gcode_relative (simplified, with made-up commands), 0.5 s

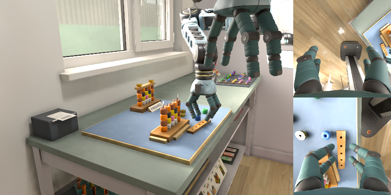R 318 -177 58, 0 0 -100, -60 80 0, 34, tips 19 -25 131, 19 25 131, -19 24 131, -19 -25 131. L 446 185 289, 0 0 -100, 0 -100 0, 112, tips 19 66 131, 19 -66 131, -19 -66 131, -19 66 131. Base. Camera 684 526 337, -21 -94 -26, -97 23 -4

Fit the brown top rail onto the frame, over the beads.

T1 G91 G1 X-0.3 Y0.0 Z-15.3 A0.0 B0.0 C0.0 S33.8
